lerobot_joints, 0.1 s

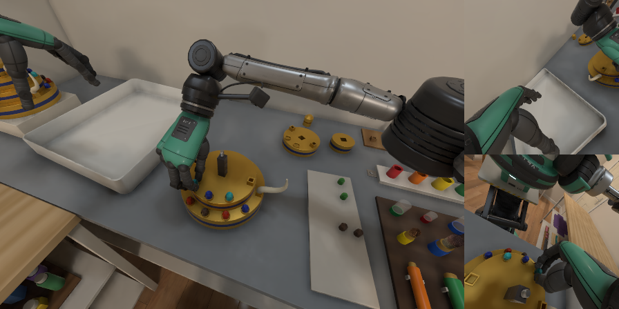R joints 103 16 -86 82 125 -88 -82, 437 56 89, 0 0 -100, -85 52 0, 6, tips 15 36 124, 24 57 125, 6 55 125, -10 43 56, -22 42 51. L joints 124 71 -90 96 106 -72 -12, 562 303 224, 0 0 -100, -79 61 0, 96, tips 15 12 123, 21 -106 124, 4 -106 125, -13 -107 122, -28 -104 102. Torso joints 147. Base. Head -3 31. Camera 200 -5 405, 70 -4 -72, -5 -100 1
{"right_j1.pos": 103.2, "right_j2.pos": 15.8, "right_j3.pos": -86.2, "right_j4.pos": 81.5, "right_j5.pos": 124.7, "right_j6.pos": -88.2, "right_j7.pos": -82.2, "right_grip.pos": 6, "right_thumb_x.pos": 14.9, "right_thumb_y.pos": 35.6, "right_thumb_z.pos": 124.3, "right_index_x.pos": 23.6, "right_index_y.pos": 56.8, "right_index_z.pos": 124.8, "right_middle_x.pos": 5.5, "right_middle_y.pos": 55.5, "right_middle_z.pos": 124.7, "right_ring_x.pos": -9.8, "right_ring_y.pos": 43.1, "right_ring_z.pos": 56.2, "right_little_x.pos": -21.8, "right_little_y.pos": 41.6, "right_little_z.pos": 51.2, "left_j1.pos": 124.2, "left_j2.pos": 71.4, "left_j3.pos": -89.6, "left_j4.pos": 96.0, "left_j5.pos": 105.9, "left_j6.pos": -71.7, "left_j7.pos": -11.6, "left_grip.pos": 100, "left_thumb_x.pos": 15.1, "left_thumb_y.pos": 12.0, "left_thumb_z.pos": 123.1, "left_index_x.pos": 21.1, "left_index_y.pos": -105.7, "left_index_z.pos": 124.2, "left_middle_x.pos": 4.0, "left_middle_y.pos": -106.2, "left_middle_z.pos": 125.3, "left_ring_x.pos": -12.5, "left_ring_y.pos": -106.9, "left_ring_z.pos": 121.5, "left_little_x.pos": -28.1, "left_little_y.pos": -104.4, "left_little_z.pos": 102.2, "t1.pos": 146.9, "forward.pos": 0.0, "left.pos": 0.0, "turn_left.pos": 0.0, "pan.pos": -3.0, "tilt.pos": 31.0}

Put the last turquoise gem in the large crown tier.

{"right_j1.pos": 103.2, "right_j2.pos": 15.8, "right_j3.pos": -86.2, "right_j4.pos": 81.5, "right_j5.pos": 124.6, "right_j6.pos": -88.3, "right_j7.pos": -82.2, "right_grip.pos": 9, "right_thumb_x.pos": 14.9, "right_thumb_y.pos": 33.8, "right_thumb_z.pos": 124.5, "right_index_x.pos": 23.6, "right_index_y.pos": 59.5, "right_index_z.pos": 124.9, "right_middle_x.pos": 5.5, "right_middle_y.pos": 58.2, "right_middle_z.pos": 124.8, "right_ring_x.pos": -10.7, "right_ring_y.pos": 43.1, "right_ring_z.pos": 55.3, "right_little_x.pos": -21.5, "right_little_y.pos": 41.5, "right_little_z.pos": 51.3, "left_j1.pos": 124.2, "left_j2.pos": 71.4, "left_j3.pos": -89.6, "left_j4.pos": 96.0, "left_j5.pos": 105.9, "left_j6.pos": -71.7, "left_j7.pos": -11.6, "left_grip.pos": 100, "left_thumb_x.pos": 15.1, "left_thumb_y.pos": 12.0, "left_thumb_z.pos": 123.1, "left_index_x.pos": 21.1, "left_index_y.pos": -105.7, "left_index_z.pos": 124.2, "left_middle_x.pos": 4.0, "left_middle_y.pos": -106.2, "left_middle_z.pos": 125.3, "left_ring_x.pos": -12.5, "left_ring_y.pos": -106.9, "left_ring_z.pos": 121.5, "left_little_x.pos": -28.1, "left_little_y.pos": -104.4, "left_little_z.pos": 102.2, "t1.pos": 146.7, "forward.pos": -0.1, "left.pos": 0.0, "turn_left.pos": 0.0, "pan.pos": -3.0, "tilt.pos": 30.9}
